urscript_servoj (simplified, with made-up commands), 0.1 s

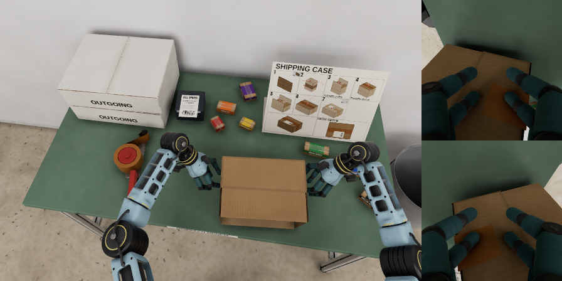R joints 66 28 -47 59 -91 100 28, 568 -156 121, -16 53 -84, -98 -1 18, 35, tips 19 -26 131, 19 26 131, -19 25 131, -19 -26 131. L joints 74 35 -66 61 -75 92 28, 564 167 120, -15 -53 -83, 98 1 -18, 35, tips 19 25 131, 19 -26 131, -19 -25 131, -19 26 131. Torso joints 610. Base. Camera 172 120 1062, 50 6 -86, 8 -100 -2
right: servoj([1.1565, 0.4871, -0.8279, 1.0238, -1.5849, 1.7391, 0.4909])
right: rq_move(175)
right: set_thumb([0.019, -0.026, 0.131])
right: set_index([0.019, 0.026, 0.131])
right: set_middle([-0.019, 0.025, 0.131])
right: set_ring([-0.019, -0.026, 0.131])
left: servoj([1.2917, 0.6134, -1.1529, 1.0629, -1.3122, 1.5971, 0.4828])
left: rq_move(175)
left: set_thumb([0.019, 0.025, 0.131])
left: set_index([0.019, -0.026, 0.131])
left: set_middle([-0.019, -0.025, 0.131])
left: set_ring([-0.019, 0.026, 0.131])
set_torso([0.610])
set_base([0.000, 0.000, 0.0000])

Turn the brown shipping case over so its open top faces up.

right: servoj([1.1839, 0.3965, -0.8698, 0.8270, -1.5775, 1.7858, 0.4510])
right: set_thumb([0.019, -0.025, 0.132])
right: set_middle([-0.019, 0.026, 0.132])
right: set_ring([-0.019, -0.025, 0.132])
left: servoj([1.2901, 0.5005, -1.1845, 0.8620, -1.2916, 1.6678, 0.4445])
left: rq_move(176)
left: set_middle([-0.019, -0.024, 0.132])
left: set_ring([-0.019, 0.027, 0.131])
set_base([0.000, 0.000, 0.0001])
